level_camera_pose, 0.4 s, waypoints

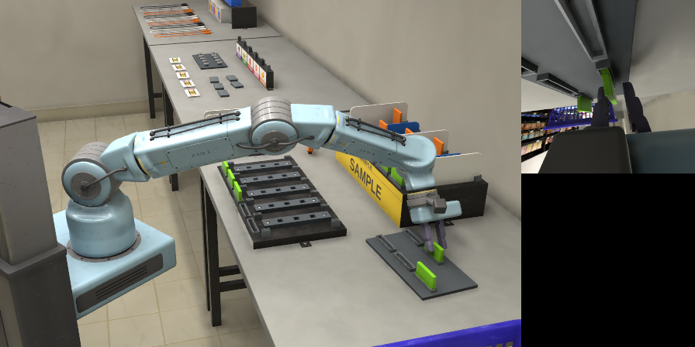R 364 728 1176, 17 86 -48, 94 0 34, 20. Base. Camera 765, 0 42 91, 100 1 0
R591682544517586452594500534020 B500500500

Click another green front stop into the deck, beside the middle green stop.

R591682544517586452594500534000
